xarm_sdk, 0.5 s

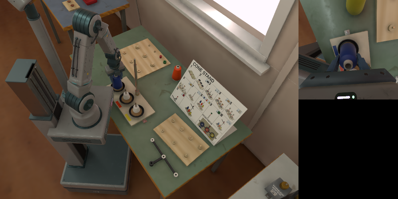R 177 304 114, -1 1 -100, 87 50 -1, 53. Base. Camera 444 -636 1236, -4 58 -82, 100 6 0
arm.set_servo_cartesian([177.1, 304.1, 113.9, -179.6, -0.9, 119.9])
arm.set_gripper_position(408)
base.move(0.0, 0.0, 0.0)

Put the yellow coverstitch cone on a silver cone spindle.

arm.set_servo_cartesian([177.1, 303.5, 117.8, -179.5, -0.9, 119.9])
arm.set_gripper_position(539)
base.move(0.1, 0.0, 0.0)
